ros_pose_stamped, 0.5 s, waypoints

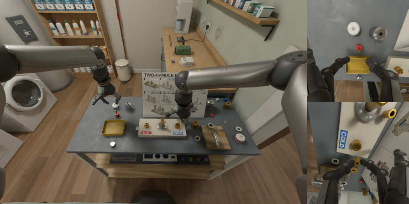R 536 -161 98, 11 -17 -98, 93 38 4, 11, tips 0 -17 145, 23 89 139, 0 12 146, -23 93 137. L 626 266 141, 1 0 -100, 0 -100 0, 38, tips 0 29 145, 23 -103 129, 0 -28 147, -23 -103 129. Base. Head 1 47. Camera 136 3 687, 67 1 -74, 2 -100 0
right_pose: {position: {x: 0.5356, y: -0.1612, z: 0.0978}, orientation: {x: 0.556, y: 0.825, z: -0.040, w: 0.092}}
right_gripper: {position: 0.0109}
right_thumb: {thumb_x: 0.0000, thumb_y: -0.0166, thumb_z: 0.1447}
right_index: {index_x: 0.0230, index_y: 0.0895, index_z: 0.1391}
right_middle: {middle_x: 0.0000, middle_y: 0.0120, middle_z: 0.1464}
right_ring: {ring_x: -0.0230, ring_y: 0.0927, ring_z: 0.1374}
left_pose: {position: {x: 0.6265, y: 0.2664, z: 0.1408}, orientation: {x: 1.000, y: 0.001, z: 0.005, w: 0.002}}
left_gripper: {position: 0.0385}
left_thumb: {thumb_x: 0.0000, thumb_y: 0.0286, thumb_z: 0.1448}
left_index: {index_x: 0.0230, index_y: -0.1028, index_z: 0.1289}
left_middle: {middle_x: 0.0000, middle_y: -0.0276, middle_z: 0.1470}
left_ring: {ring_x: -0.0230, ring_y: -0.1028, ring_z: 0.1289}
base: {forward: 0.0000, left: 0.0000, turn_left: 0.000}
head: {pan: 0.018, tilt: 0.827}

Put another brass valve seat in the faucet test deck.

right_pose: {position: {x: 0.5341, y: -0.1524, z: 0.0791}, orientation: {x: 0.554, y: 0.826, z: -0.041, w: 0.092}}
right_gripper: {position: 0.0000}
right_thumb: {thumb_x: 0.0000, thumb_y: -0.0135, thumb_z: 0.1437}
right_index: {index_x: 0.0230, index_y: 0.0894, index_z: 0.1392}
right_middle: {middle_x: 0.0000, middle_y: 0.0070, middle_z: 0.1446}
right_ring: {ring_x: -0.0230, ring_y: 0.0951, ring_z: 0.1355}
left_pose: {position: {x: 0.6265, y: 0.2662, z: 0.1411}, orientation: {x: 1.000, y: 0.001, z: 0.005, w: 0.001}}
left_gripper: {position: 0.0382}
left_thumb: {thumb_x: 0.0000, thumb_y: 0.0283, thumb_z: 0.1456}
left_index: {index_x: 0.0230, index_y: -0.1026, index_z: 0.1297}
left_middle: {middle_x: 0.0000, middle_y: -0.0277, middle_z: 0.1470}
left_ring: {ring_x: -0.0230, ring_y: -0.1026, ring_z: 0.1297}
base: {forward: 0.0001, left: 0.0001, turn_left: 0.000}
